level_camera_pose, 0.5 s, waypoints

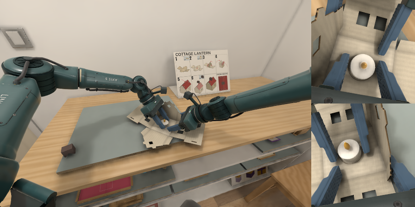R 84 360 372, -60 70 39, 51 -6 86, 72. L 40 361 376, 55 79 -26, -43 0 -90, 45. Base. Camera 394, 0 56 83, 100 0 0
R521590343440570539551494586072 L510590344555579474457500410045 B500500500

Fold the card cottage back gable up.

R521591343441571539550494586072 L505584346556579473456501410067
